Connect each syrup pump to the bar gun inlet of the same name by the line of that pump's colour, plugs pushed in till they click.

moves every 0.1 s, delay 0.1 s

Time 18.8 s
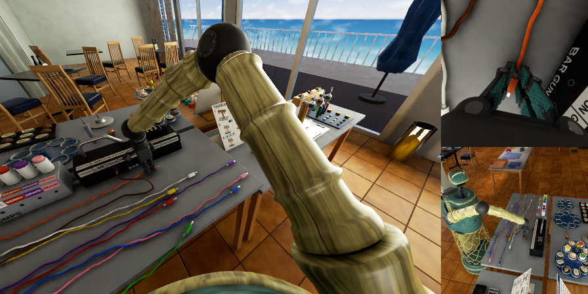C539 R415642390499600501439499579016e504515348

R497467500500482500500
R497468500499481500500
R493469494499481500500
R490472489500482500500e505494498
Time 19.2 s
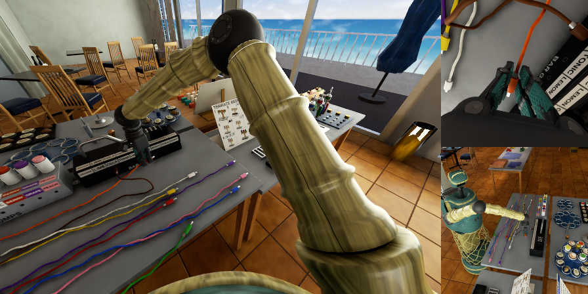C539 R413627389499600501421499561016e510510348

R486479483500481500500e500496498
R483487477500481500500e495498497
R481494474500482500500e491501497
R480499473500481500500e489505498
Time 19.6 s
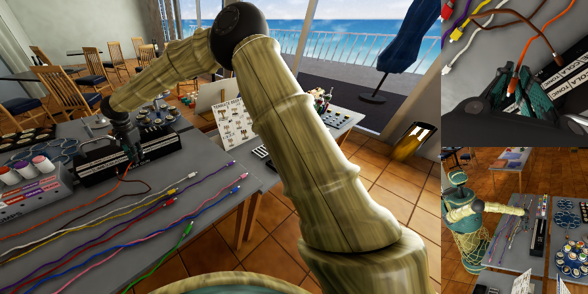C539 R407618382499600501407499536016e510508346

R478503475500481500500e487508499
R476505478499482500500e484511500
R474507480499482500500e482513500
R474508482500482500500e481515500
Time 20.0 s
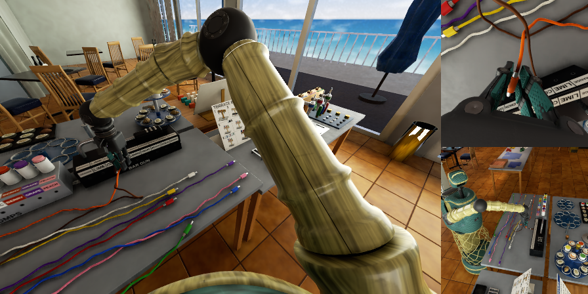C539 R398618371500600500400499508016e504511346

R473510483500481500500e479518500
R472510485500481501500e479519500
R472512486500481500500e478520499
R472512488500482500500e477521498
